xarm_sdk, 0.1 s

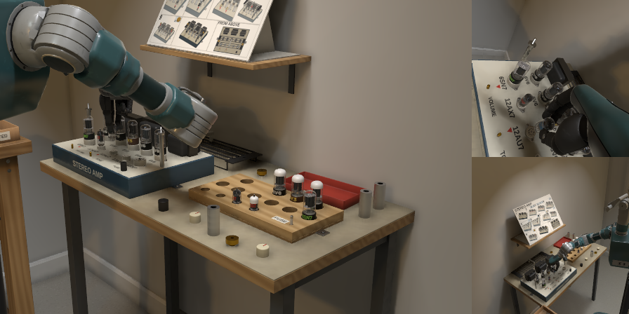R 504 62 933, -2 0 -100, 96 30 -2, 14, tips 16 32 124, 24 62 125, 6 60 125, -9 41 58, -20 37 55. Base. Camera -825 -877 1361, 87 38 -31, 40 -92 1
arm.set_servo_cartesian([503.7, 61.9, 933.0, -179.1, -0.5, 107.2])
arm.set_gripper_position(122)
arm.move_thumb(15.7, 32.5, 124.2)
arm.move_index(23.6, 62.0, 125.3)
arm.move_middle(6.4, 60.5, 125.4)
arm.move_ring(-9.3, 40.5, 58.5)
arm.move_little(-19.7, 36.9, 55.0)
base.move(0.0, 0.0, 0.0)

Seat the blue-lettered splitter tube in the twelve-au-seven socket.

arm.set_servo_cartesian([502.7, 60.8, 924.6, -179.8, 0.3, 107.2])
arm.set_gripper_position(0)
arm.move_thumb(17.4, 53.4, 117.0)
arm.move_index(21.8, 51.6, 122.0)
arm.move_middle(5.9, 49.4, 120.1)
arm.move_ring(-9.5, 39.9, 58.7)
arm.move_little(-18.9, 36.9, 55.3)
base.move(0.1, 0.0, 0.0)
